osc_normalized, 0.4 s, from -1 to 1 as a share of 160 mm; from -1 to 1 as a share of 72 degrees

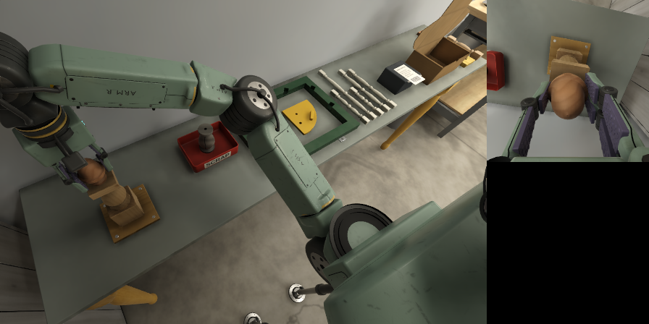R 600 393 244, 0 0 -100, -25 97 0, 47. Base. Camera 258 264 690, 43 -31 -85, -48 -87 8

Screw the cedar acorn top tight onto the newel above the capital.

[-0.001, 0.002, -0.001, 0.000, 0.001, -0.610, 0.36, 0.000, 0.000, 0.000]
